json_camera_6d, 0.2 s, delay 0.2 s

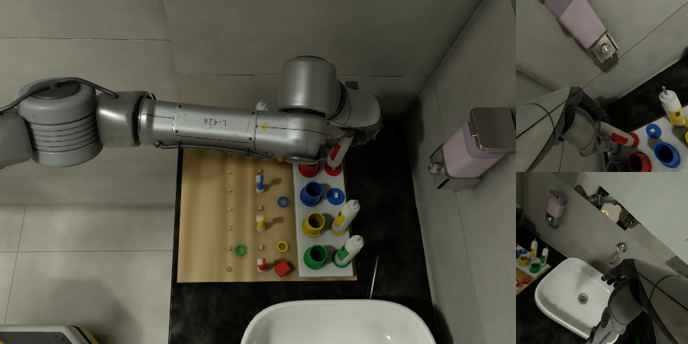R -27 278 466, -5 39 92, 100 2 4, 104, tips 9 -10 133, 25 112 135, 7 113 135, -11 113 131. L 160 -63 858, -8 27 96, -98 15 -13, 18, tips 16 -32 134, 26 -67 136, 7 -66 135, -11 -47 60. Camera 926, 5 -39 -92
{"right": {"position": [-0.027, 0.278, 0.466], "rotation": [0.000, -0.920, 0.392, 0.999, 0.019, 0.044], "gripper": 0.104, "thumb": [0.009, -0.010, 0.133], "index": [0.025, 0.112, 0.135], "middle": [0.007, 0.113, 0.135], "ring": [-0.011, 0.113, 0.131]}, "left": {"position": [0.160, -0.063, 0.858], "rotation": [0.181, 0.951, -0.250, -0.980, 0.153, -0.127], "gripper": 0.018, "thumb": [0.016, -0.032, 0.134], "index": [0.026, -0.067, 0.136], "middle": [0.007, -0.066, 0.135], "ring": [-0.011, -0.047, 0.060]}}

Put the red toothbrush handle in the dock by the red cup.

{"right": {"position": [-0.028, 0.278, 0.466], "rotation": [0.000, -0.921, 0.391, 0.999, 0.018, 0.044], "gripper": 0.104, "thumb": [0.009, -0.010, 0.133], "index": [0.025, 0.112, 0.135], "middle": [0.007, 0.113, 0.135], "ring": [-0.011, 0.113, 0.131]}, "left": {"position": [0.162, -0.058, 0.874], "rotation": [0.181, 0.953, -0.244, -0.981, 0.157, -0.116], "gripper": 0.004, "thumb": [0.017, -0.053, 0.126], "index": [0.024, -0.054, 0.131], "middle": [0.006, -0.057, 0.131], "ring": [-0.011, -0.047, 0.060]}}
